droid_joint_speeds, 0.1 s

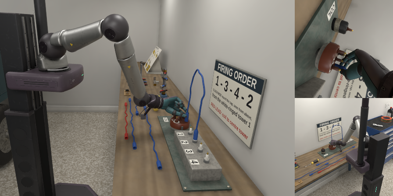R joints 25 74 26 98 -30 -53 -91, 682 28 908, 87 -31 -38, 36 93 5, 8, tips 14 36 124, 24 58 125, 5 60 125, -10 43 56, -22 42 51. Torso joints 797. Base. Camera 525 -988 1329, -3 95 -32, 100 5 5

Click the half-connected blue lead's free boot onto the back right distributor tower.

[0.00, 0.00, 0.00, 0.01, 0.00, -0.01, 0.00, 0.87, -0.002, -0.023, 0.003, -0.004, 0.021, 0.001, -0.001, 0.024, -0.002, 0.000, 0.000, 0.000, 0.000, 0.000, 0.000, 0.002, 0.000, 0.000, 0.00]
